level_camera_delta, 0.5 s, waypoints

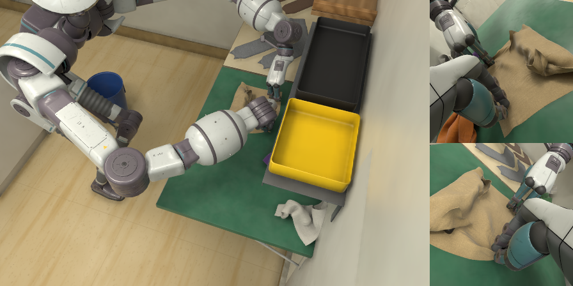R 183 1096 825, 15 99 -1, 32 -4 95, 0, tips 21 47 154, 33 61 154, 6 60 154. L 233 1097 979, 13 99 -7, 33 3 94, 0, tips 20 -50 152, 30 -64 154, 6 -63 154. Base. Camera 1918, -1 83 56, 100 1 0

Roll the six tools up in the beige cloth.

R502503503500500500500t503526490i496484493m501493496 L499502497502500499501t500499500i500501500m500500500 B500500500
